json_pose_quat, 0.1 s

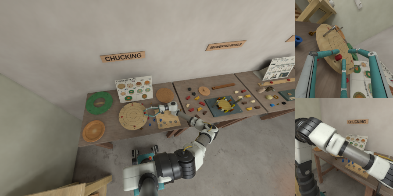R 495 -63 82, 3 99 -15, 89 4 44, 35, tips 0 -24 199, 20 11 199, -21 12 199. Base. Head -10 58. Camera 90 -21 1005, 52 -9 -85, -17 -98 0
{"arm": {"position": [0.495, -0.063, 0.082], "rotation": [0.333, -0.408, -0.641, -0.558], "gripper": 0.035, "thumb": [0.000, -0.024, 0.199], "index": [0.020, 0.011, 0.199], "middle": [-0.021, 0.012, 0.199]}, "base": [0.000, 0.000, 0.000], "head": [-0.174, 1.012]}

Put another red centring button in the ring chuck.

{"arm": {"position": [0.496, -0.063, 0.120], "rotation": [0.331, -0.400, -0.650, -0.555], "index": [0.021, 0.012, 0.199], "middle": [-0.021, 0.013, 0.199]}, "head": [-0.173, 1.012]}
